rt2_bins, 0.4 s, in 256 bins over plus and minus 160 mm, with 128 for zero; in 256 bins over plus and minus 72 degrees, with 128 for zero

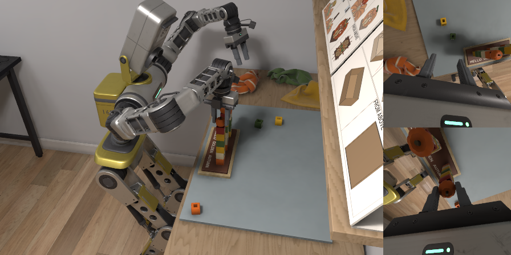R 374 -96 234, 0 0 -100, 97 -24 0, 37. L 408 276 297, 34 -16 -93, -42 -91 0, 48. Base. Camera 549 -1208 1027, -20 78 -59, 97 22 -4

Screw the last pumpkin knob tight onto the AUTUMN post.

0 128 128 128 128 129 44 255 128 128 128 128 128 128 143 128 128 128
